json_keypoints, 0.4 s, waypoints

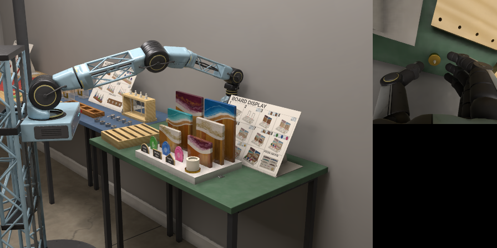R 928 290 67, -3 2 -100, -76 65 3, 52, tips 0 -39 176, 30 37 178, 0 37 178, -30 37 178. Base. Camera 459 -2060 812, 10 95 -29, 99 -10 0
{"arm": {"points": [931.6, 287.3, 186.8, 955.9, 266.4, 65.6, 900.9, 313.4, 68.1], "thumb": [0.0, -38.9, 176.1], "index": [30.3, 36.8, 177.8], "middle": [0.0, 36.7, 177.8], "ring": [-30.3, 37.1, 177.7]}, "base": [0.0, 0.0, 0.000]}

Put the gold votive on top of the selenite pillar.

{"arm": {"points": [931.9, 286.0, 147.1, 956.6, 266.1, 25.8, 901.4, 313.2, 28.6], "thumb": [0.0, -39.0, 176.2], "index": [30.3, 37.1, 177.9], "middle": [0.0, 36.6, 177.9], "ring": [-30.3, 37.4, 177.8]}}
